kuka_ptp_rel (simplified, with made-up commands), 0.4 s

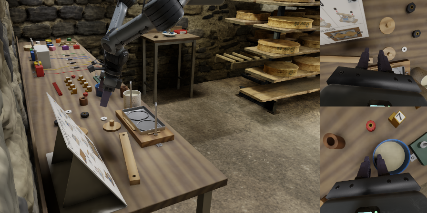R joints 60 39 -122 79 -23 -30 -39, 449 -308 58, 32 -9 -94, -27 -96 0, 22. L joints 57 45 -97 102 -47 -40 -54, 445 200 184, 32 -3 -95, -9 -100 0, 28. Torso joints 733. Base. Camera 458 1302 653, -20 -89 -41, -98 22 1

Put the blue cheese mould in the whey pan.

R: GRIP(0.0)
